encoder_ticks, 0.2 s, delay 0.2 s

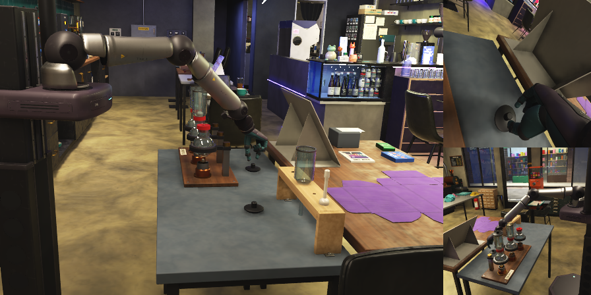R joints -31 89 17 42 -23 14 1, 623 467 59, 0 -1 -100, 70 71 0, 18, tips 15 24 125, 15 70 126, 7 44 74, -10 40 66, -21 39 60. Torso joints 824. Base. Camera 597 -1229 544, -6 96 -26, 100 7 3
1697,3057,2242,2528,1781,2210,2062,18,15,24,125,15,70,126,7,44,74,-10,40,66,-21,39,60,824,0,0,2048

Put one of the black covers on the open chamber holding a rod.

1699,3103,2261,2481,1781,2213,2041,17,15,24,125,15,70,126,7,44,75,-10,40,66,-21,39,60,824,0,0,2048
